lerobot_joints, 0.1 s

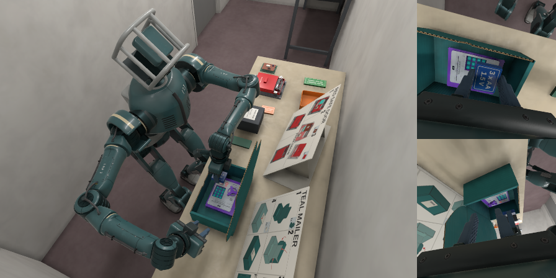R joints 102 64 -93 73 134 -91 -78, 497 -336 975, 0 66 -75, -100 0 0, 35. L joints 102 -1 -92 82 102 -85 97, 412 -109 908, 1 -8 -100, -24 97 -8, 45. Torso joints 277. Base. Camera 716 -503 1833, -39 45 -80, 81 58 -6
{"right_j1.pos": 102.1, "right_j2.pos": 64.0, "right_j3.pos": -93.2, "right_j4.pos": 72.5, "right_j5.pos": 133.8, "right_j6.pos": -90.9, "right_j7.pos": -77.9, "right_grip.pos": 32, "left_j1.pos": 101.6, "left_j2.pos": -1.2, "left_j3.pos": -91.9, "left_j4.pos": 82.0, "left_j5.pos": 101.7, "left_j6.pos": -85.0, "left_j7.pos": 96.6, "left_grip.pos": 41, "t1.pos": 277.3, "forward.pos": 0.0, "left.pos": 0.0, "turn_left.pos": 0.0}

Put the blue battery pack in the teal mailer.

{"right_j1.pos": 101.9, "right_j2.pos": 64.0, "right_j3.pos": -93.3, "right_j4.pos": 72.6, "right_j5.pos": 133.8, "right_j6.pos": -90.7, "right_j7.pos": -78.1, "right_grip.pos": 32, "left_j1.pos": 98.8, "left_j2.pos": -1.1, "left_j3.pos": -95.0, "left_j4.pos": 83.2, "left_j5.pos": 99.0, "left_j6.pos": -81.4, "left_j7.pos": 96.9, "left_grip.pos": 32, "t1.pos": 279.2, "forward.pos": 0.0, "left.pos": 0.0, "turn_left.pos": 0.0}
